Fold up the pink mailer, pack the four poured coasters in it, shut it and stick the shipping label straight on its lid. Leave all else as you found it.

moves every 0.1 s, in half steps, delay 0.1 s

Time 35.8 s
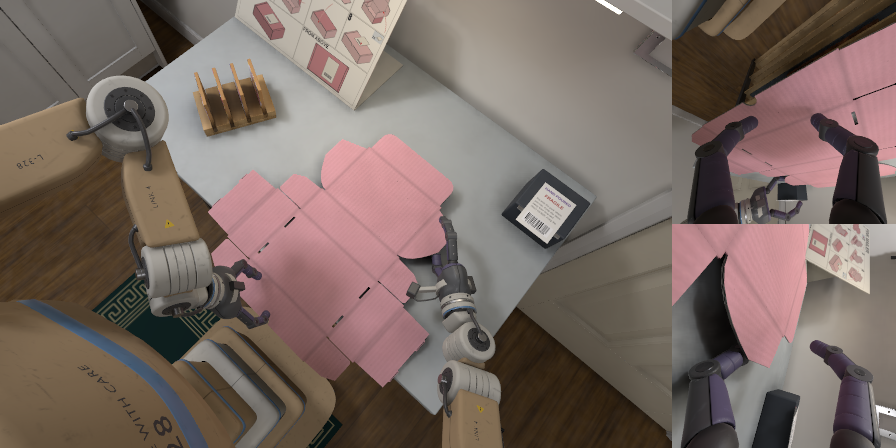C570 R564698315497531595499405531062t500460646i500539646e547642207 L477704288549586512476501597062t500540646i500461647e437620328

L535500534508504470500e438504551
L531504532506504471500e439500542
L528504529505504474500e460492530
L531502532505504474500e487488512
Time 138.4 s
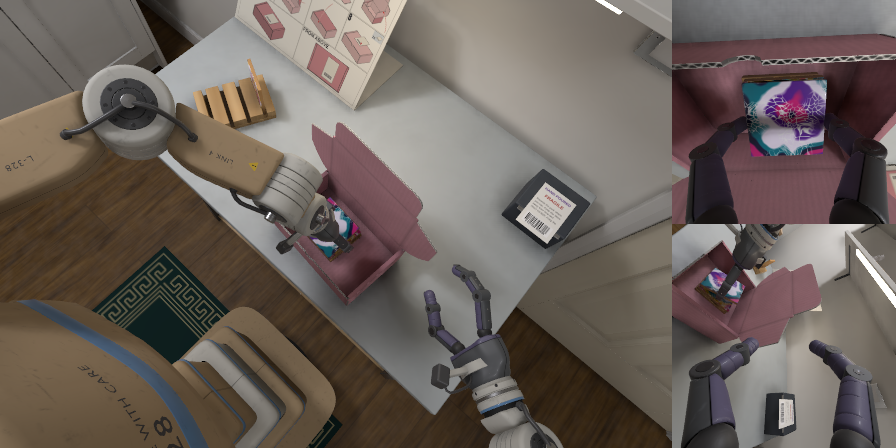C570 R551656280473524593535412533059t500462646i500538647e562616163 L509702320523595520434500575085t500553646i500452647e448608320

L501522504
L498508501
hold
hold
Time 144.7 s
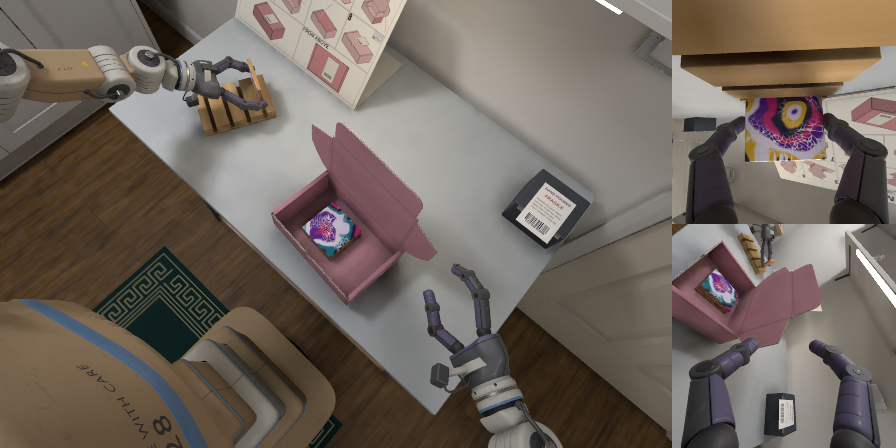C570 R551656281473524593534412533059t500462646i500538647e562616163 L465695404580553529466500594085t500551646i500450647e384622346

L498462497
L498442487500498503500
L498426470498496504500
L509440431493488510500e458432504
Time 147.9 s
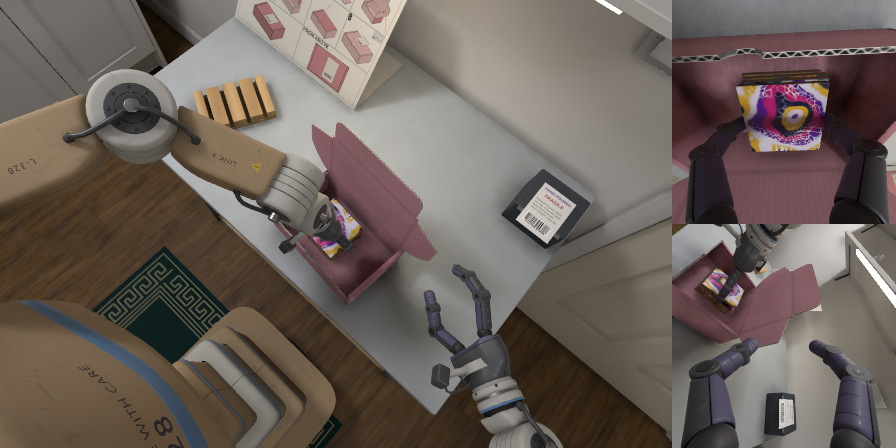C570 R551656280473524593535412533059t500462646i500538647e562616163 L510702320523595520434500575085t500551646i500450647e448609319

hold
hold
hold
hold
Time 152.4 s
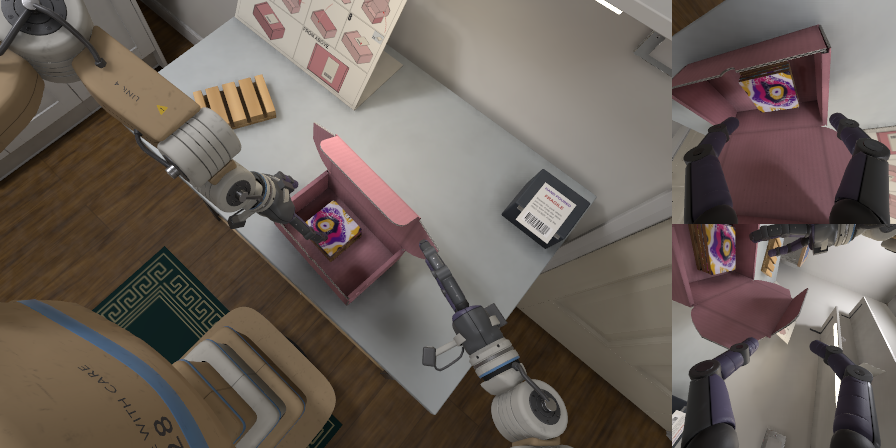C570 R548652287460520590459409502060t500462646i500539647e564613173 L492679328554583513465508593109t500563646i500438646e412595345

R515526497502492452500e505474514 L427478593504542468500
R510526503502492449500 L436478592506544468500
R510526503502492449500 L451478593508544467500
R510528503501490447500 L494480586508544467500
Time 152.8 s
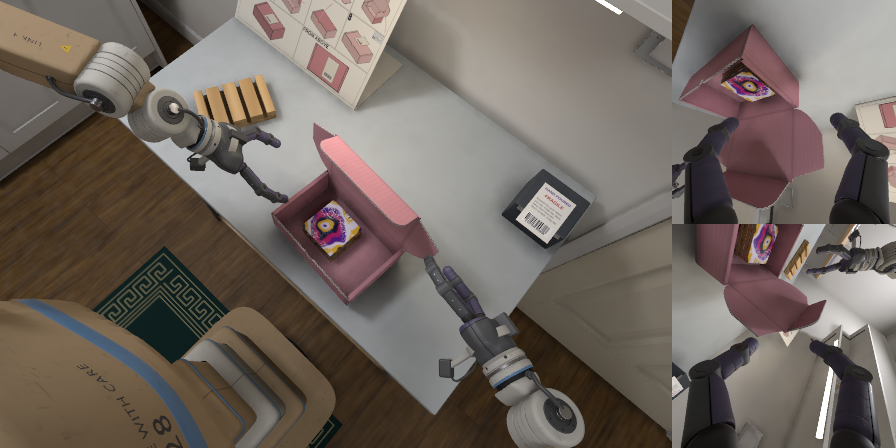C570 R551657287464532588430429497060t500462646i500538647e565608175 L479674347572569496497509600109t500563646i500438646e379600348

R510528503502490449500 L538484582506544468500
R511526505502492449500 L566486576506544468500
R511528502502492449500 L567488568506540471500
R508526501502492449500 L542492541504524482500
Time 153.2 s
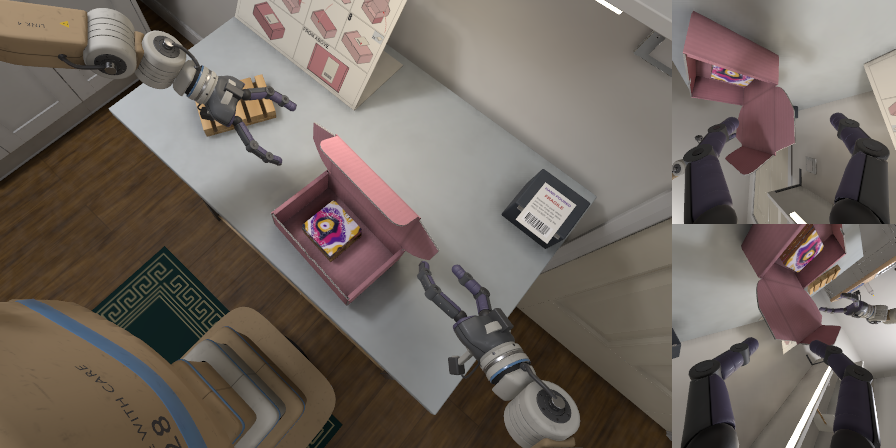C570 R553662288471541586411455492060t500462646i500538647e566606178 L489670361581554477525503597109t500563646i500438646e390607349

R508528501502492449500 L515496514501508492500
R506526501502492449500 L499498498500500497500
R506526501502492452500 L496502498
R506518501502494469500
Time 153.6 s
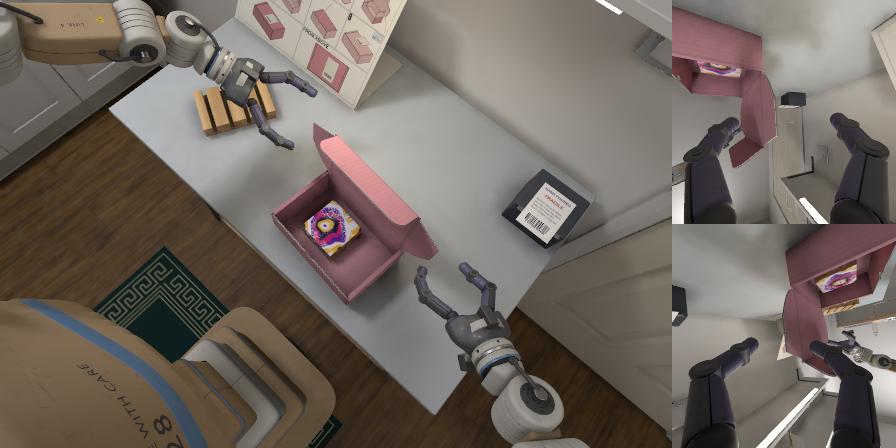C570 R556669289484549586401495485060t500462646i500538647e566605180 L492669365582550472533500595109t500563646i500438646e393609349

R502508499501498487500
R499502498
hold
hold
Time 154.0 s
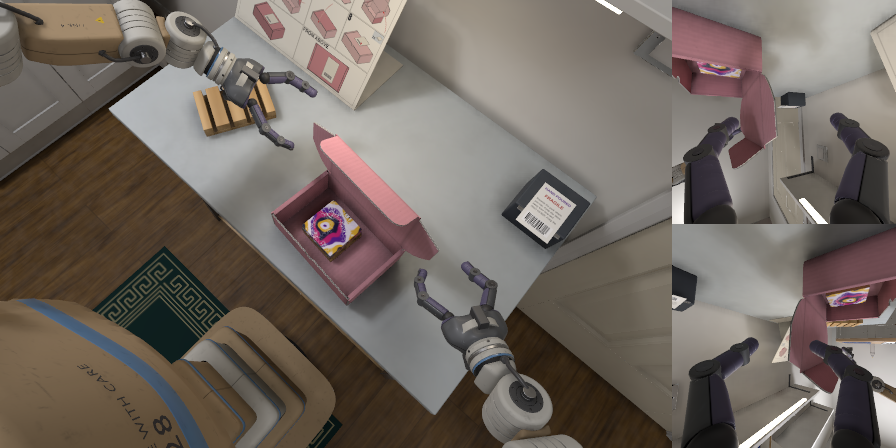C570 R556669289486550586401500484060t500462646i500538647e566605180 L492669365582550472532500595109t500563646i500438646e393609349

hold
hold
L499500496
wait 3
R492502509t500512500i500488500e500496517 L507502490t500488500i500513500
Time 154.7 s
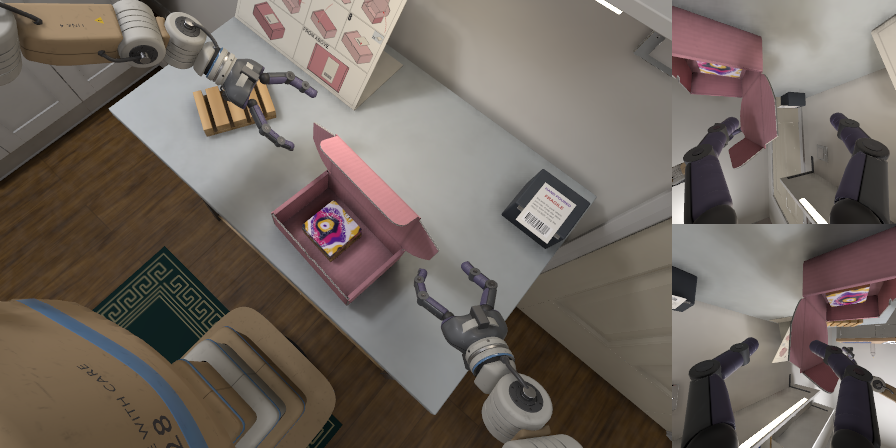C570 R556669289486550586401500484060t500462646i500538647e566605180 L493669365582550472532500595109t500563646i500438646e393609349

R484504519e500494527 L517502480
R482504526t500512500i500488500 L521504475t500489500i500513500
R482502526t500501500i500498500 L519504476t500495500i500513500e516492498
R482502523t500508498i500489497 L519504476t500497500i500513500e519494499
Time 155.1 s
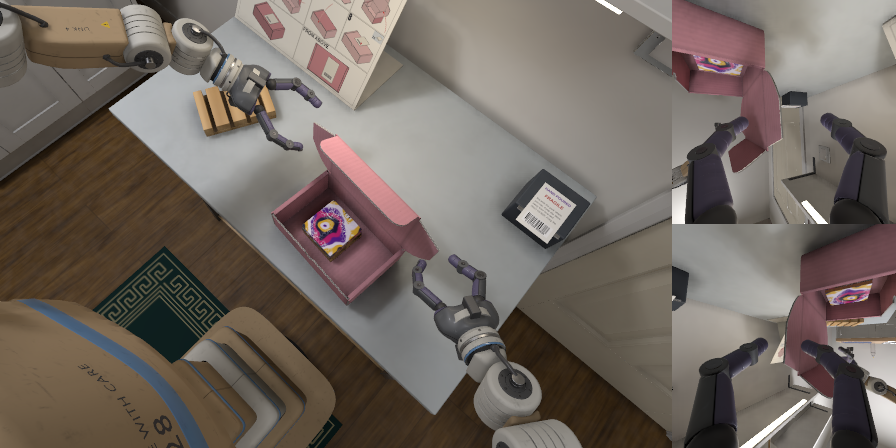C570 R553670294486550585401500484036t500474646i500527647e565605186 L497670360582550472532500595082t500551646i500452646e395608348

R482502523t500505500i500495500 L521502475t500496500i500513500
R482504523500498500500 L519504476t500494500i500512500
R482504523t500504499i500494499 L518502477t500491500i500512500
R488504514t500513495i500480493 L511502485t500491500i500512500
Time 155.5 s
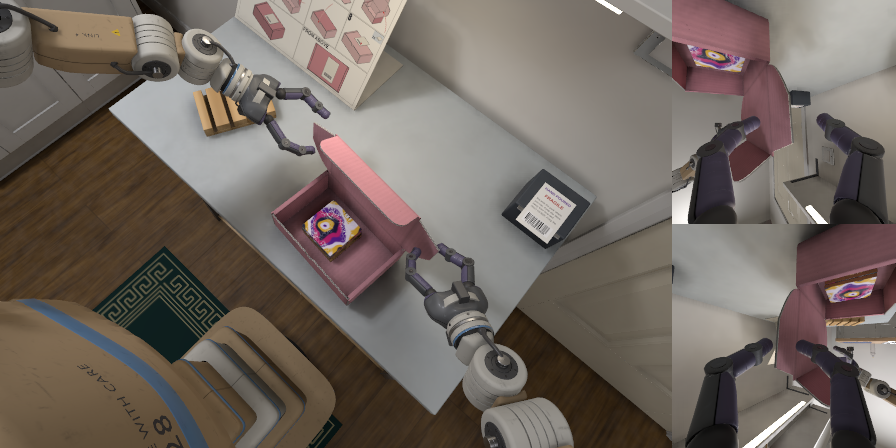C570 R550670299485550585402500483025t500479646i500521646e565606191 L501670356582550472532500595061t500544646i500467646e398608348

Rt500499500i500500501 Lt500490500i500512500
Ri500505502 Lt500488500i500505500
Lt500488500i500505500
Lt500487500
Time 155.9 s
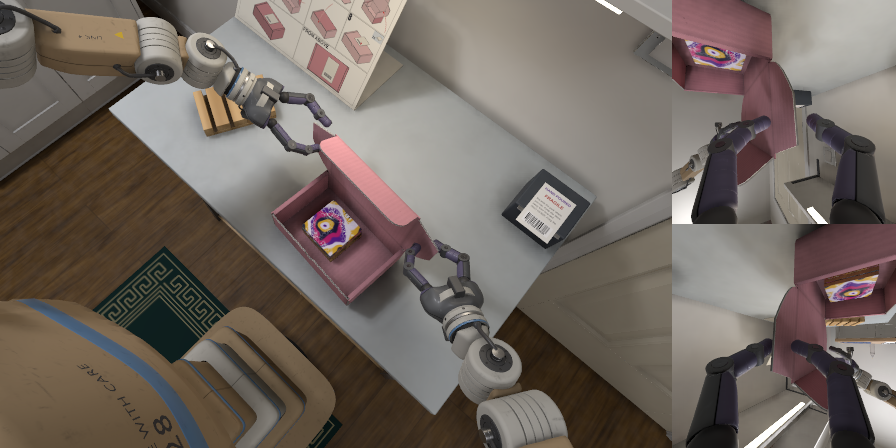C570 R549671300485550585401500483023t500479645i500519646e565606192 L502670355582550472532500595038t500531646i500477646e398608348

Lt500497499i500506499
R499500498 Lt500491497i500517495
Lt500496499i500504499
Lt500489498i500510497
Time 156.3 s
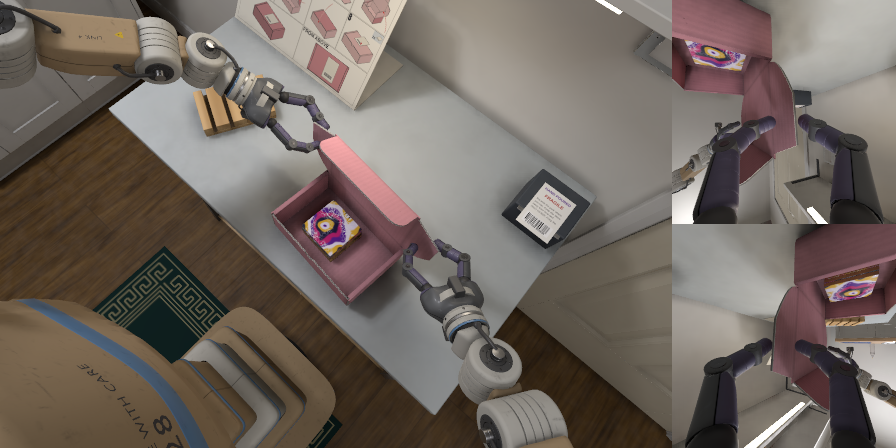C570 R549670300485550585401500483026t500478646i500521646e565606192 L502670355582550472532500595017t500521644i500488644e398609348

R499500498 Lt500501502i500491503
hold
hold
Rt500504500i500495500 Lt500496500i500503501
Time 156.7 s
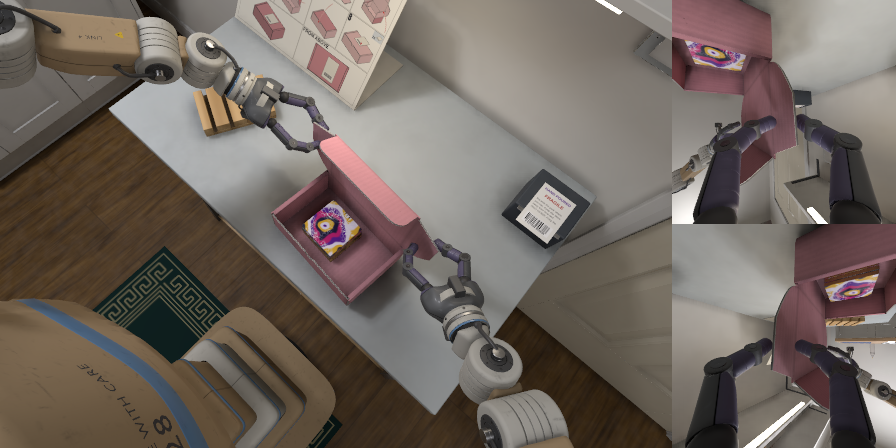C570 R549670300485550585401500483026t500478646i500521646e565606192 L502670355582550472532500595024t500521646i500481646e398609348

Li500505500
R498500497t500504500 Lt500494500
Rt500504500i500495500 L498500497t500495500i500506500
Rt500504500i500495500 Lt500495500i500505500
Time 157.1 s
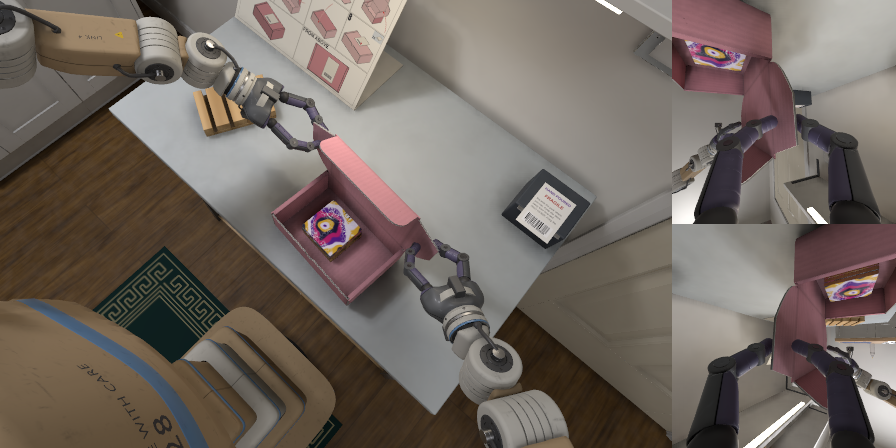C570 R549670300485550585401500483016t500483646i500516647e565606192 L502670355582550472532500595013t500515646i500486647e398608348

Rt500504500i500495500 L499500498t500495500i500505500
Rt500504500i500495500 Lt500495500i500506500
Rt500504500i500495500 Lt500495500i500505500
Rt500504500i500495500 Lt500499499i500502499
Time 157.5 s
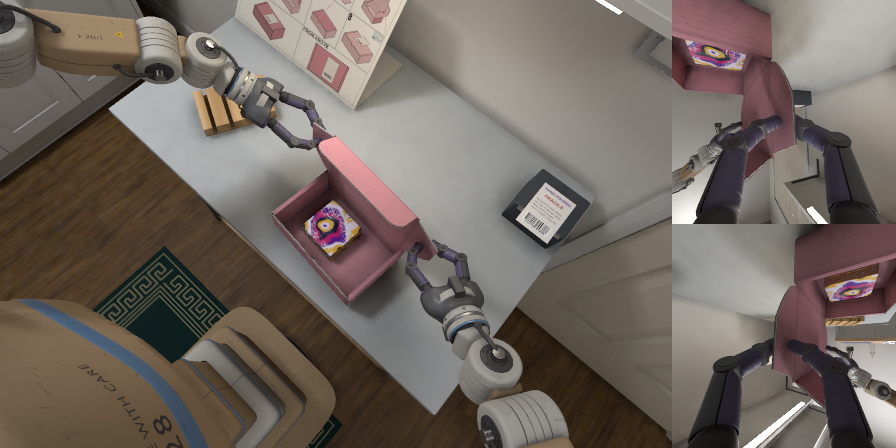C570 R549670300485550585401500483005t500488646i500510647e565606192 L502670355582550472532500595004t500510647i500490647e398608348

Rt500504500i500495500 Lt500495497i500509496
Rt500501500i500498499 Lt500490495i500516492
Rt500505498i500491496 Lt500487494i500519490
Rt500509495i500485492
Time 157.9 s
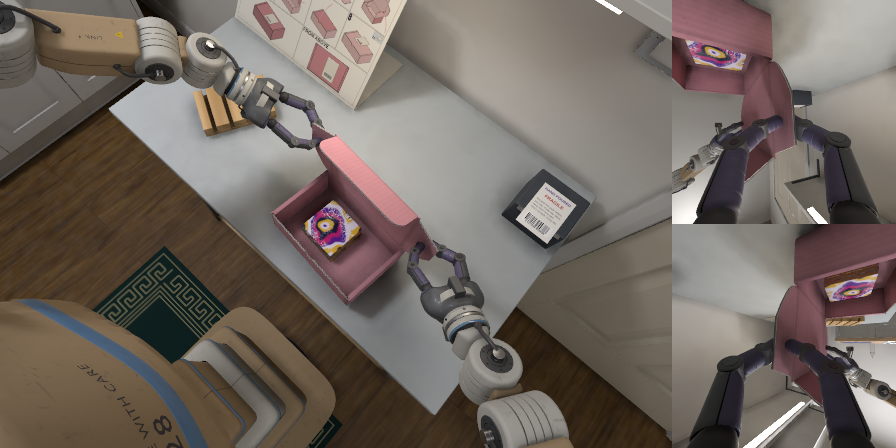C570 R549670300485550585401500483002t500489646i500508647e565606192 L502670355582550472532500595000t500509645i500492646e398608348

Rt500512494i500481490
Li500519491
Rt500512495
hold
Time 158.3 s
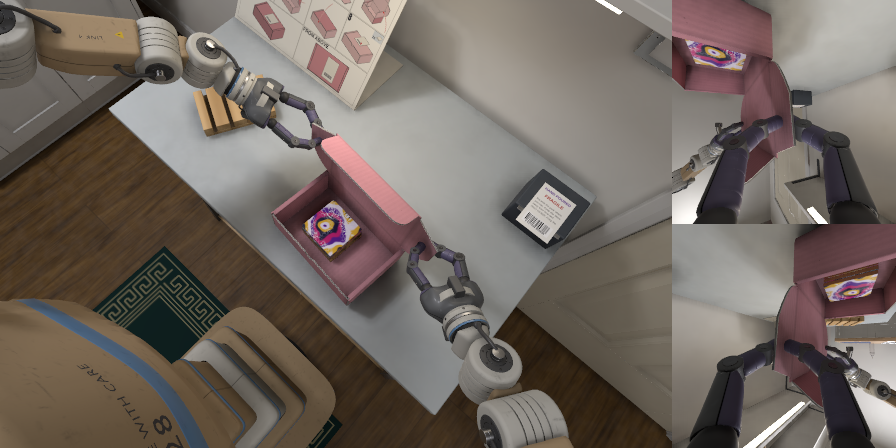C570 R549670300485550585402500483000t500491645i500507646e565606192 L502670355582550472533500595000t500508645i500492646e398608348

hold
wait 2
R495502496500508500500 L495502494500492500500
R486502491500522500500 L488502484500478500500
R475502486500532500500 L484502475500468500500
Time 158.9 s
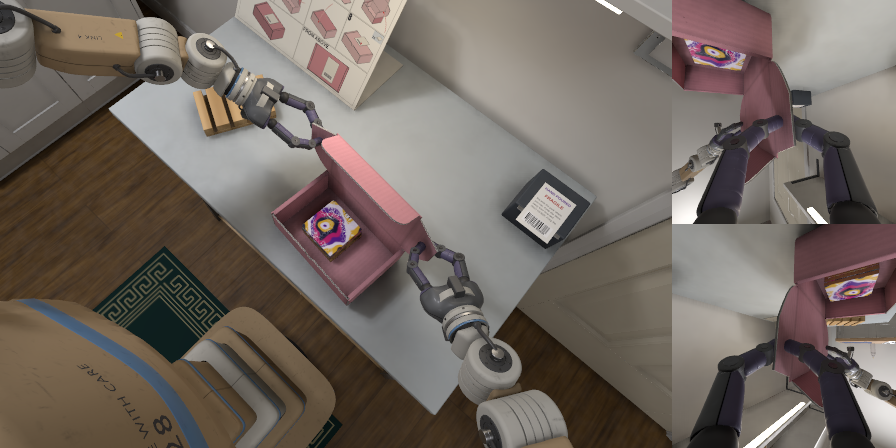C570 R548670299491550586401500489000t500491645i500507646e565607191 L501670354584550478526500597000t500509645i500492646e395608348

R470502490500534500500 L483502470500466500500
R468502494500534500500 L489500468500466500500
R467500499500534500500 L495500466500466500500
R466500505500534500500e488512551 L500500463500466500500
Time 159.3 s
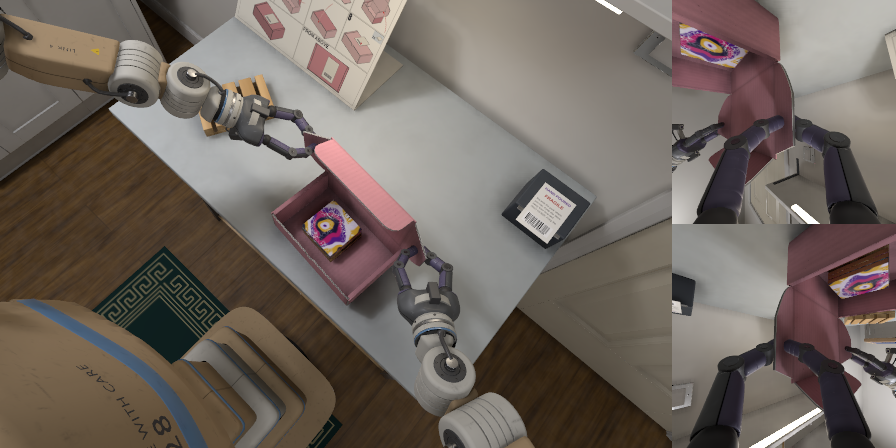C570 R543670298513551585401500514000t500491646i500506645e564610194 L498670349586550500501500600000t500509646i500494646e388609349

R466500508502532499500t500512494i500484492e485510558 L504500462499466498500i500515492
R467502512502534499500 L508500464499466498500
R469502515501534502500 L512500466499466498500
R471502518501532502500 L516500468500468500500e552510497
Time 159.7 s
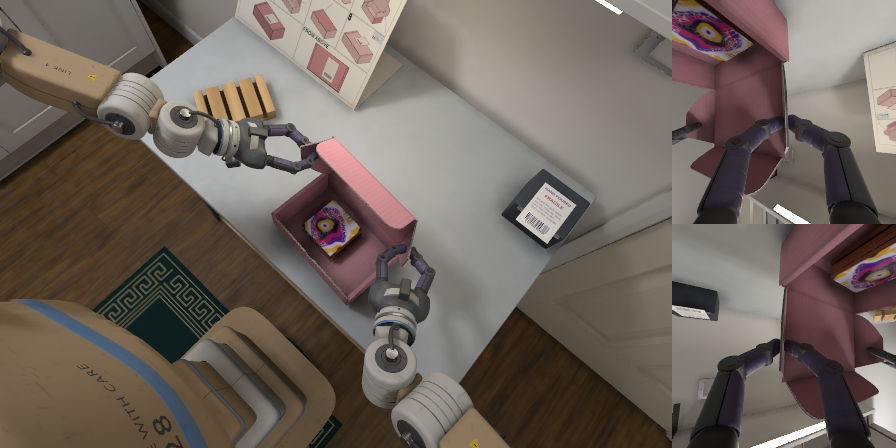C570 R538670299533550580407500538000t500492645i500506646e560614206 L499670344584550521476500597000t500509645i500495646e391612348

R474500522502528499500 L521502467500470500500e558512495
R474506512503520498500e465548540 L512506469502480496500e544516492
R468514494508510497500e479490543 L492514466503490490500
R463522480509502496500e486450552 L478522467505498489500
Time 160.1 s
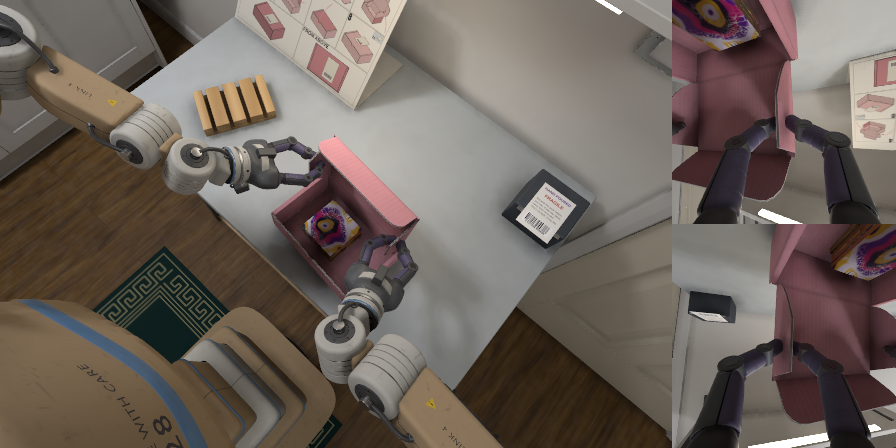C570 R534671302545548575414500551000t500492645i500506646e554622215 L501670340580549534461500592000t500508645i500494646e398616347

R465528476509500496500 L474528467505502489500
R468534476508498494500 L474534472506502488500i500517491
R473538477510498493500 L475538473506502488500
R475542479510500493500 L478540477506502488500
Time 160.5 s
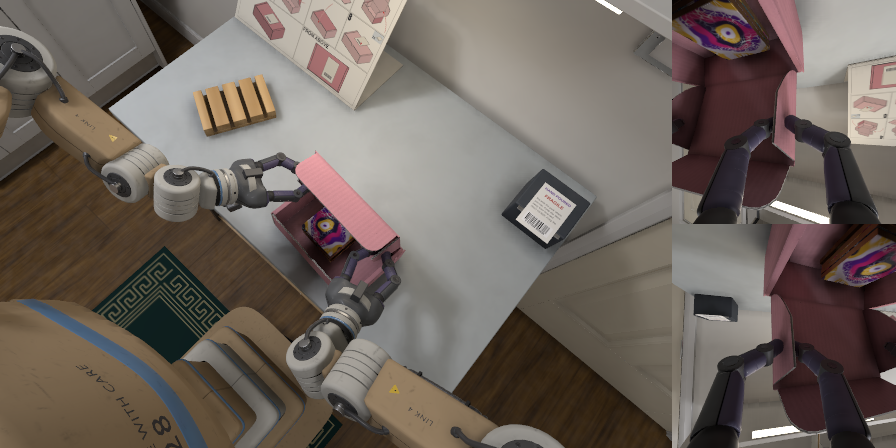C570 R528675297547541578414500552000t500492644i500507646e547611229 L495675335583541536460500592000t500508644i500493646e396626344

R479544481509500496500 L482542479505502486500e490564473
R485536486506500498500 L485536483e487554475
R492520493 L493520490504500495500
L501508494
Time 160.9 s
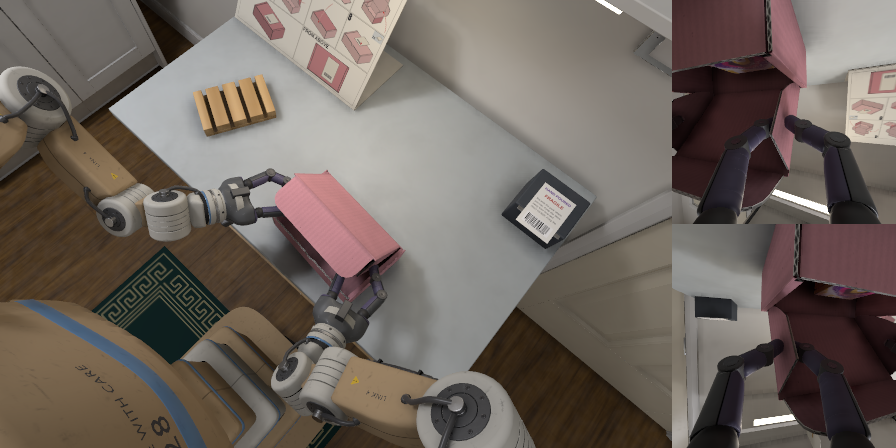C570 R525682293549534581415499552000t500493644i500507646e540612236 L491682332586535537460500592000t500508644i500493646e394636340

R500504500500498500500
Rt500509496i500482490
hold
hold
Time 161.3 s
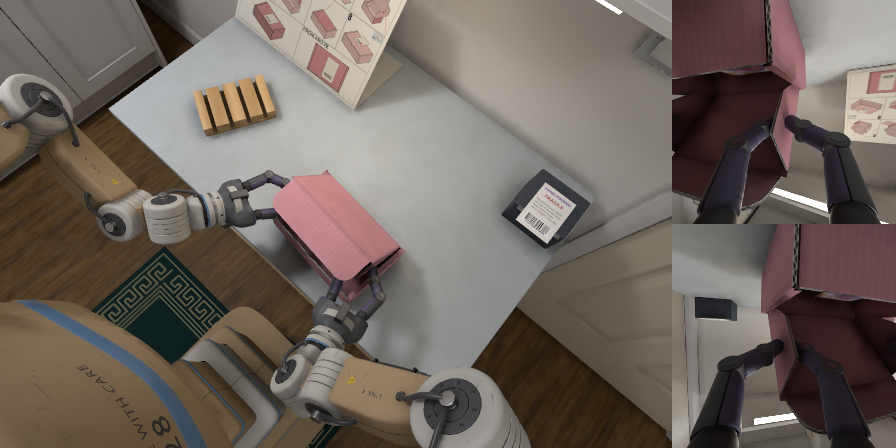C570 R525682293548533581414499551000t500492644i500507646e539612236 L491682332586534538460500592000t500508644i500493646e394636340

Lt500495498i500509495
Lt500501500i500501500
Lt500502500i500498500
Lt500504500i500496500
Lt500510501i500488500
Lt500512501
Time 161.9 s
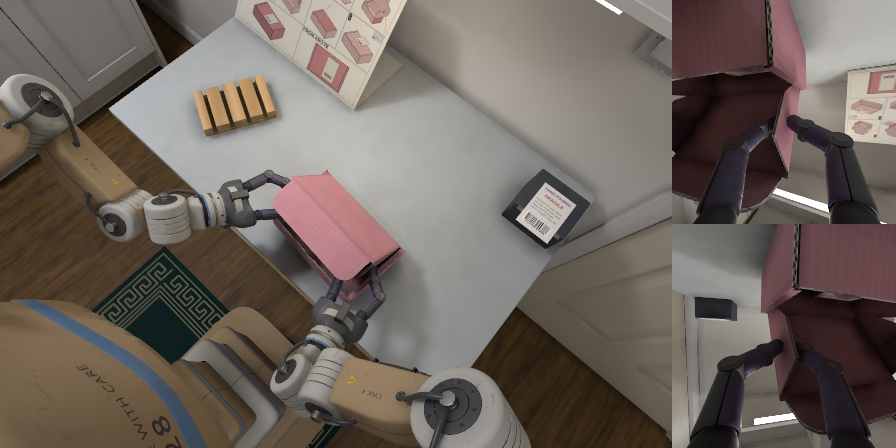C570 R525682293548533581414499551000t500492644i500507646e539612236 L491682331586534537460500592008t500513645i500489646e394636340

Lt500512501i500492500
Lt500505501
L490500493t500498500
L474498485500502500500t500496500
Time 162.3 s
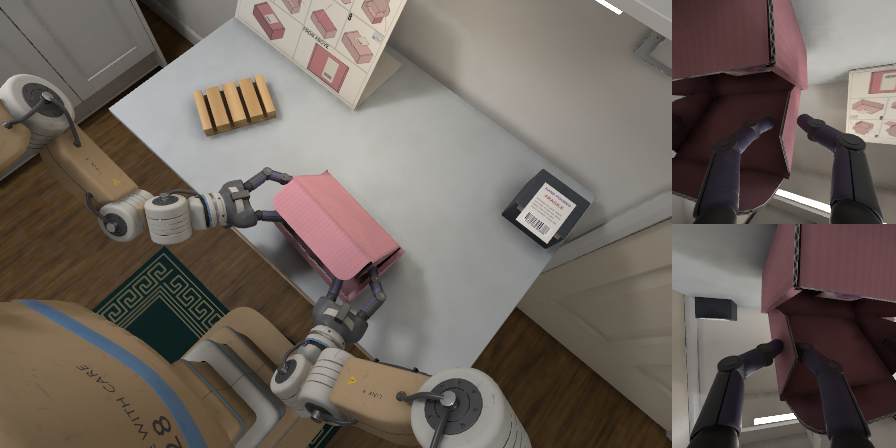C570 R525682293548533581414499551000t500492644i500507646e539612236 L490682331586534537461500592024t500522646i500481646e394637339

L457496475
L444494467500502500500
L441494477501510502500e437492502
L444494501501526504500e407442519
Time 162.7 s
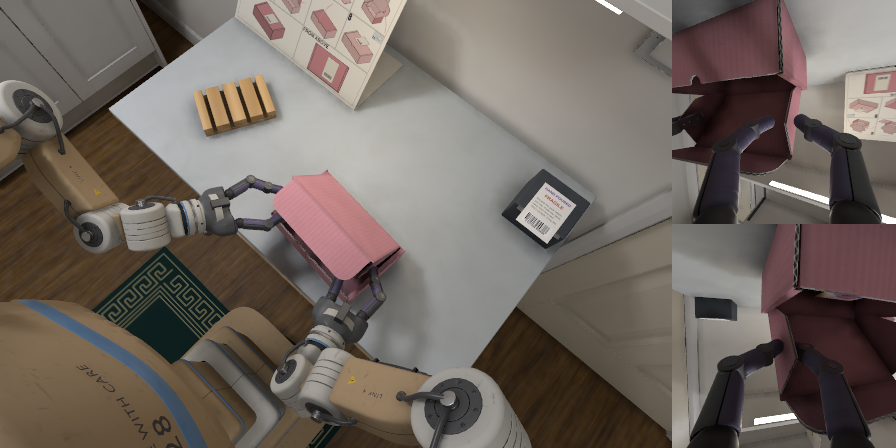C570 R525682293548533581414499551000t500492644i500507646e539612236 L481681326587535534464500593022t500520646i500481646e384638339

L453494527499540508500e395396530
L455496543498548514500e403380524
L463496554490546517500e424396511
L480488557479534523500
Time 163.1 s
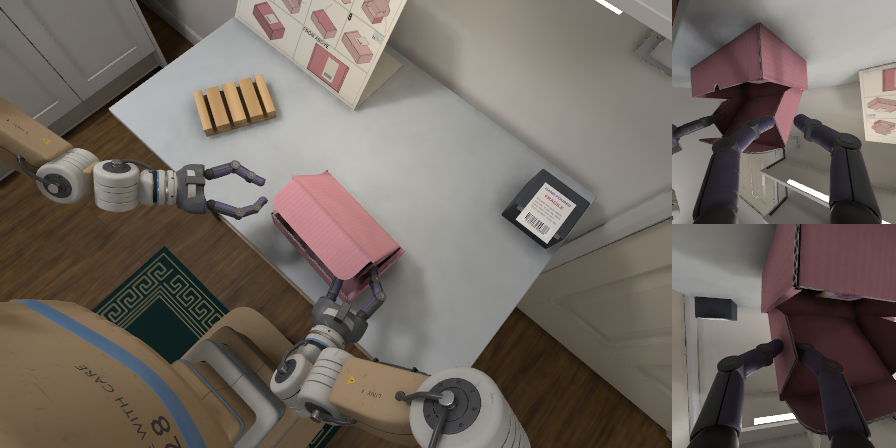C570 R525682293548533581414500552000t500492644i500507646e539612236 L472679333591542507493500600022t500520646i500481646e366618343

L505478558469518525500
L530468558460504530500
L543462555455496530500
Ri500481490 L546460556455492530500
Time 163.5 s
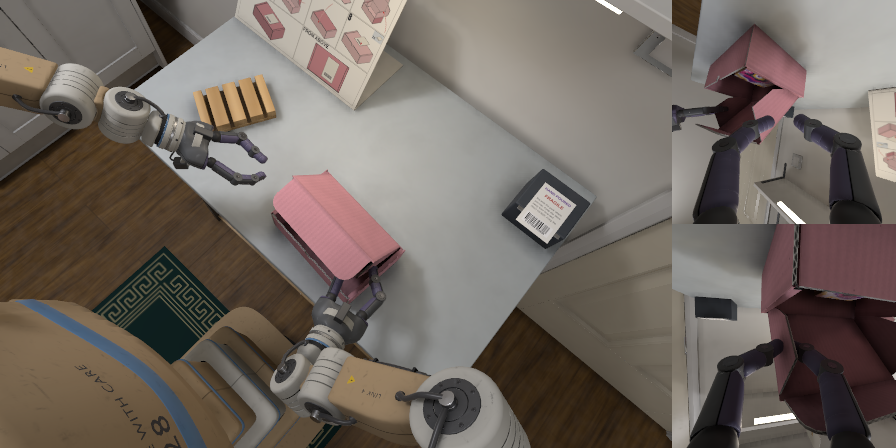C570 R525682293548533581414499552000t500492644i500507646e539612236 L476674344581557487497526597022t500520646i500481646e370607346

L550464538465486533500
L555474507479478535500
L562484479494472539500
L564494463504468542500e626442497
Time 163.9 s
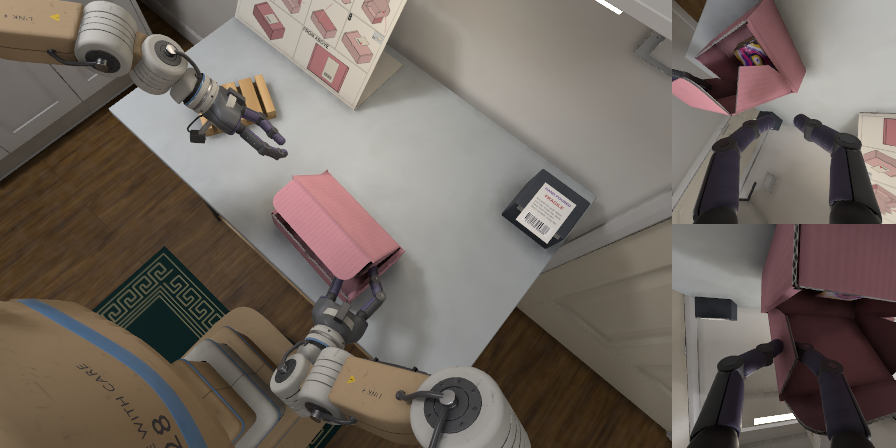C570 R525682293549533581414500552000t500492644i500507646e539612236 L489668347565575489471538588022t500520646i500481646e387599349

L566498454509466543500e646442482
L565498453512466543500e658446461
L562498449511468539500
L552504449509476533500
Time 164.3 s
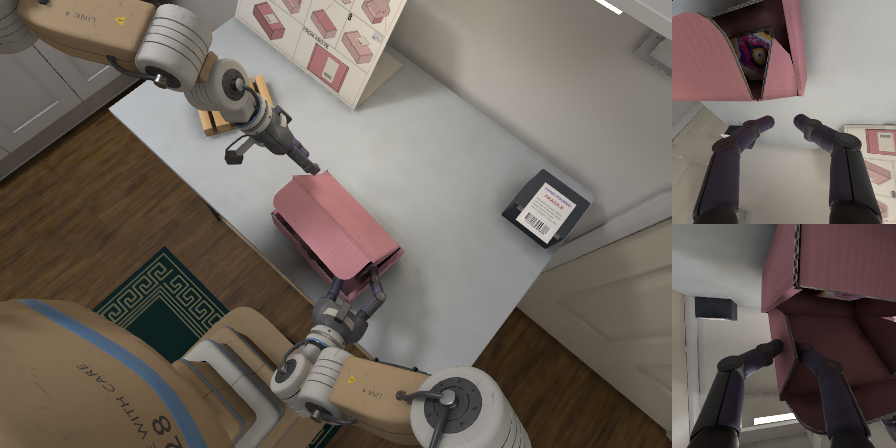C570 R525682293548533581414499552000t500492644i500506646e539612236 L502668338541591507444520580022t500520646i500481646e418588342

L544508445505484526500e615480430
L533512444500492520500e587490439
L526516444498496514500e564496448
L523518443497498512500e556508451
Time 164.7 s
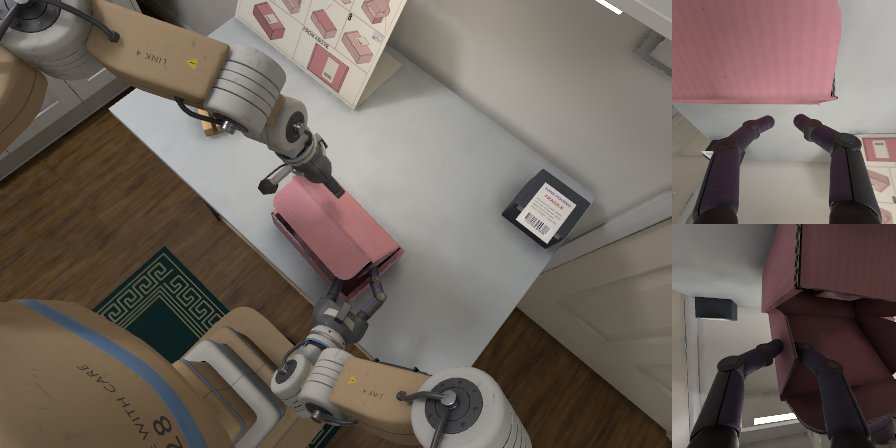C570 R525682293548533581414499552000t500492644i500506646e539612236 L508671327528596509437511577022t500520646i500481646e437586330

Rt500508497i500481489 L518514457e542508462
L509508476498500504500
L500502493
hold
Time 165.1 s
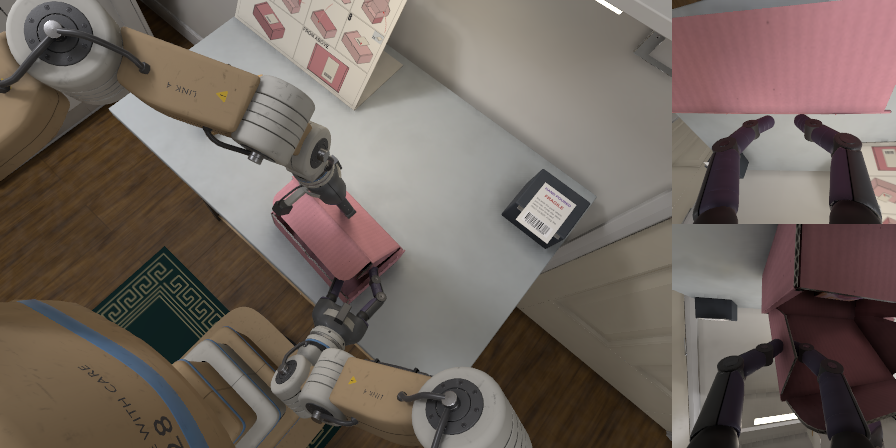C570 R525682293548533581414499551000t500492645i500506646e539612236 L511672322525596508436510577023t500520646i500481646e442587325

hold
Rt500504498i500490495 Lt500499500
Rt500500499i500499500
Rt500498500i500502500
Rt500496500i500504500
Rt500490501i500512500 Lt500498500
Rt500488501
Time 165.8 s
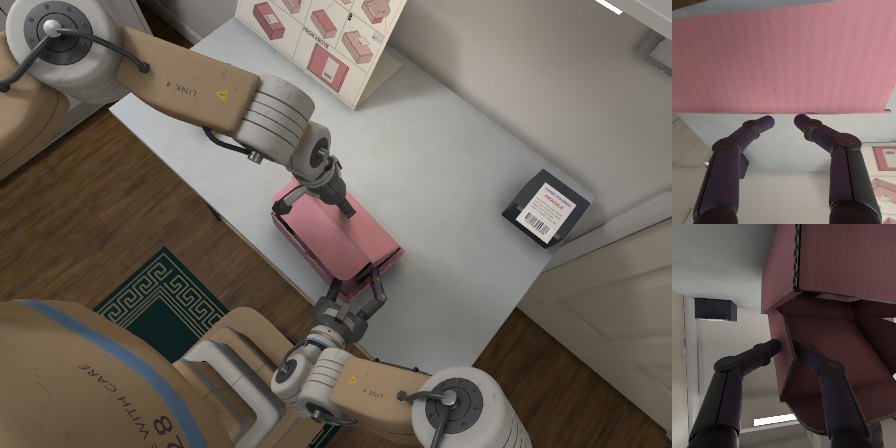C570 R525682293548534581414499551007t500486645i500510646e539612236 L510672322525596508437510577022t500520646i500481646e442587325

Rt500489501
Rt500496501
R494500492t500502501i500501500
R483498480e507512490
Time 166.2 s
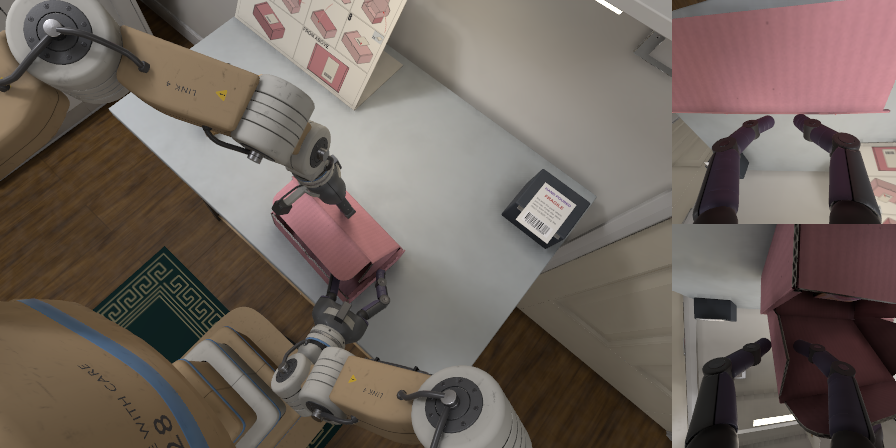C570 R524682292548534581414500551023t500479646i500519647e539612236 L510672322525596508437510577022t500519646i500481646e442587325

R474498467499498498500e511524485
R464498457e510534480
R467492452498498501500e515530477
R478482449494496505500 Lt500500499
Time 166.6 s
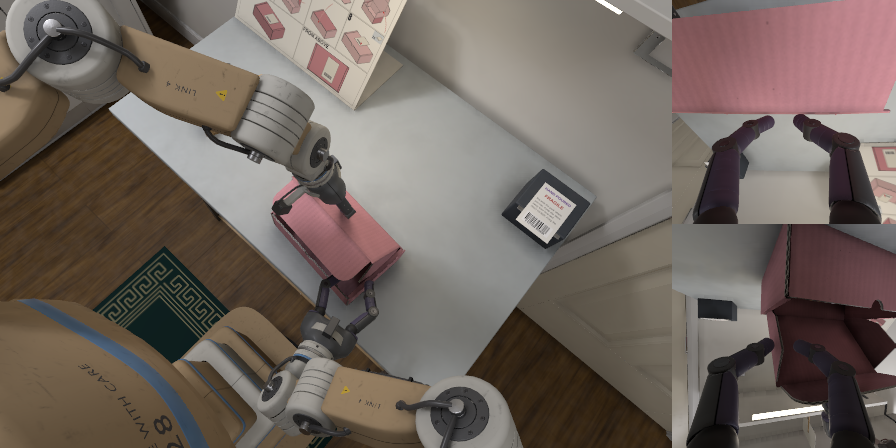C570 R518681285547535581413500550022t500480646i500519647e541619232 L510672322525596508437510577022t500519646i500481646e442587325

R493468453486496508500
R507450462478494511500
R509438476477492512500
R503436490479492513500
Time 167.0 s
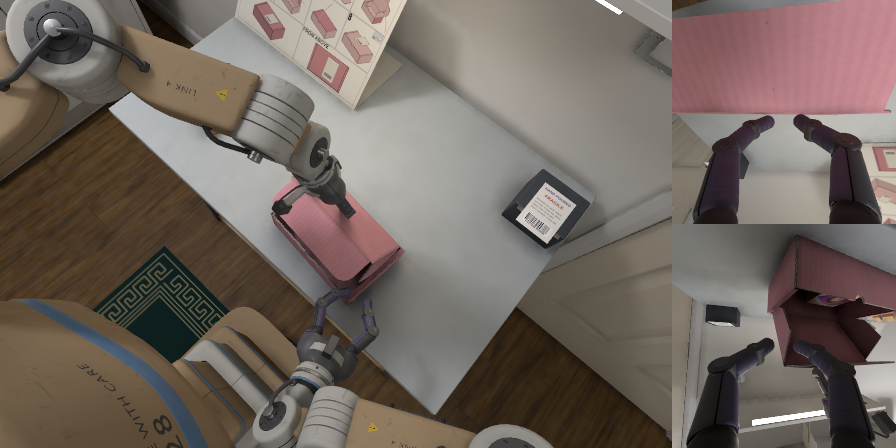C570 R519670277540552576411500546022t500480646i500519647e555619215 L510672322525596508437510577022t500520645i500481646e442587325

R500438500484492509500
R506454501489494505500
R504478502 Lt500499500
hold
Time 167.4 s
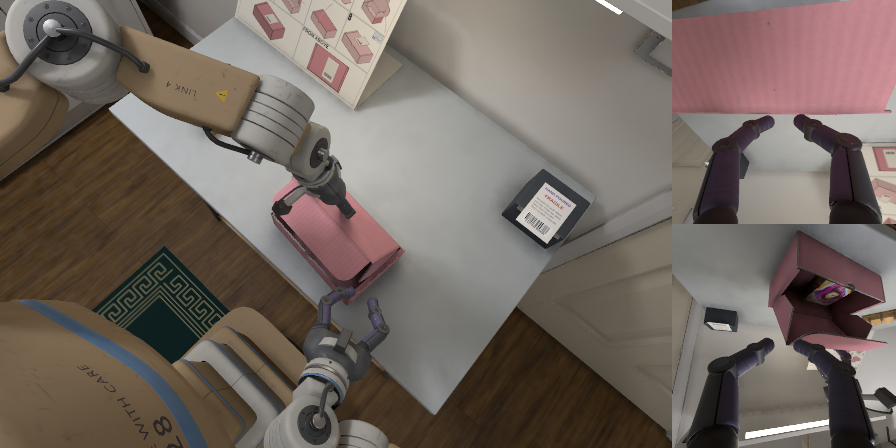C570 R519663277535559573410500543022t500480646i500519647e556631200 L510672322525596508437510577022t500519645i500481646e442587325

Lt500500501
R497502500
R496500501502498499500
R488494514506494498500
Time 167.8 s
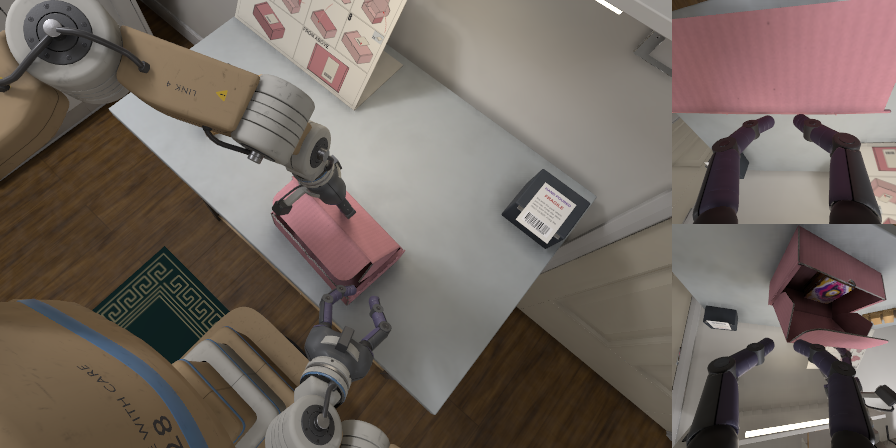C570 R519662277535558573410500543022t500480646i500519647e556630200 L510672322525596508437510577022t500519646i500481646e442587325

R473484535515486497500
R454474556522476496500
R435474567522468496500e496470542
R424482566516462498500
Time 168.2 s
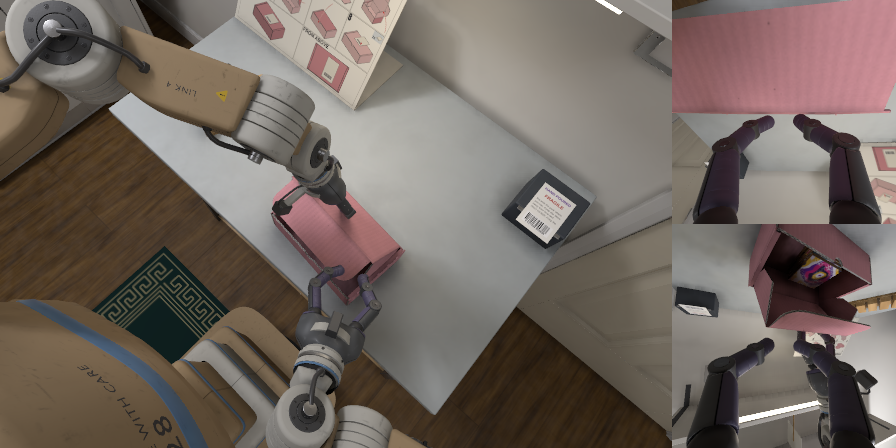C570 R511657289524547585404498529022t500480646i500519647e556624208 L510672322525596508437510577022t500519646i500481646e442587325

R425500553506460498500e495466544
R437516536497462500500e494454542 Lt500501500
R455528523489468498500e493456535
R477532509483478497500e493464525
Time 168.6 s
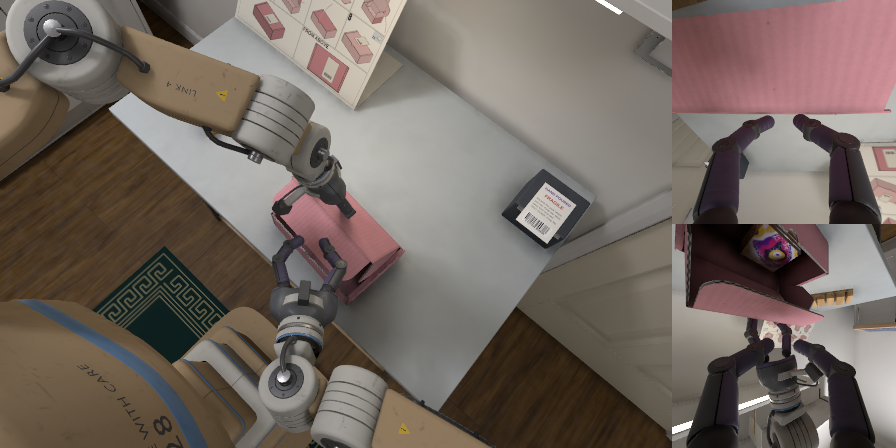C570 R498658298502547588400499503022t500480646i500519647e554616217 L510672322525596508437510577021t500519646i500481646e442587325

R490524503486488498500e495468521
R497514500492496499500e497482512
Lt500501500
hold
